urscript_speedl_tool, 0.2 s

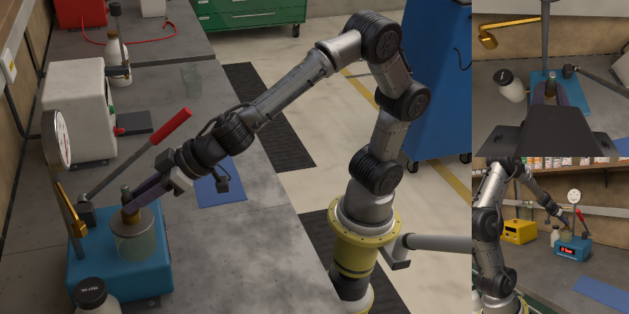R -194 556 587, -79 62 -3, -4 0 100, 21. Camera 781, 0 61 79, 100 0 0

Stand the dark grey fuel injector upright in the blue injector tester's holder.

speedl(in_tool([-0.003, -0.001, -0.003, 0.00, 0.00, 0.00]), a=5)
rq_move(131)
